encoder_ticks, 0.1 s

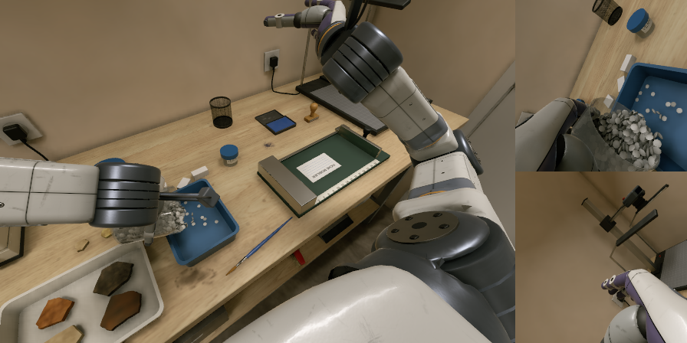R joints 36 68 -1 143 18 -92 139, 489 -379 423, 98 19 -4, 19 -98 7, 96, tips 15 -12 123, 21 106 124, 4 106 125, -13 107 122, -28 104 102. L joints 120 11 -115 124 65 -75 90, 446 1 121, 13 29 -95, -93 37 -1, 96, tips 15 15 122, 21 -107 124, 4 -97 126, -13 -97 122, -28 -93 107. Torso joints 704. Camera 116 -45 515, 56 -39 -73, -57 -82 0
2459,2818,2042,3675,2251,996,3630,96,15,-12,123,21,106,124,4,106,125,-13,107,122,-28,104,102,3412,2177,741,3457,2788,1193,3072,96,15,15,122,21,-107,124,4,-97,126,-13,-97,122,-28,-93,107,704

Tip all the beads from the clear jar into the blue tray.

2454,2819,2046,3676,2251,998,3631,96,15,-12,123,21,106,124,4,106,125,-13,107,122,-28,104,102,3419,2143,756,3479,2809,1148,3098,88,16,-28,127,20,-83,129,4,-81,125,-12,-92,122,-28,-93,107,705
